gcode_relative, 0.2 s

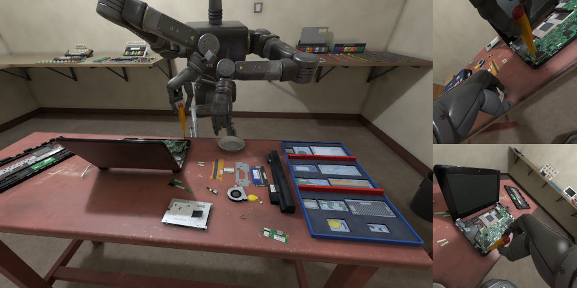R 457 -191 141, 12 -5 -99, 13 -99 7, 8, tips 15 30 124, 16 61 126, 7 45 63, -10 43 56, -22 41 51. L 450 -63 43, 0 0 -100, -94 33 0, 9, tips 15 -30 125, 15 -64 126, 6 -43 75, -10 -40 66, -21 -39 60. Base. Camera 1098 -164 399, -83 12 -54, 16 99 -2

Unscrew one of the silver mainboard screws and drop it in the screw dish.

T1 G91 G1 X0.3 Y0.3 Z-1.3 A0.0 B0.0 C0.0 S0.0
